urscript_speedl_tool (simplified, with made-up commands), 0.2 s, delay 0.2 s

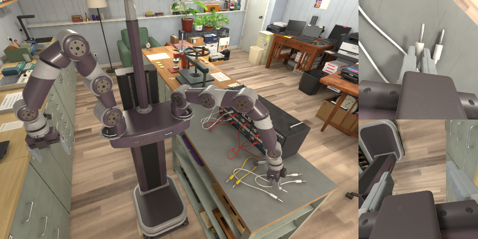R -522 586 517, 0 100 0, -92 0 -39, 94. L 493 843 535, 27 93 -23, -63 0 -77, 12. Base. Camera 889, 0 62 79, 100 0 0

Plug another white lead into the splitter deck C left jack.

right: speedl(in_tool([0.000, 0.002, 0.001, 0.00, 0.00, 0.00]), a=5)
right: rq_move(0)
left: speedl(in_tool([-0.020, -0.089, -0.196, 0.36, -0.03, -0.87]), a=5)
left: rq_move(255)
set_base([0.000, 0.000, 0.00])
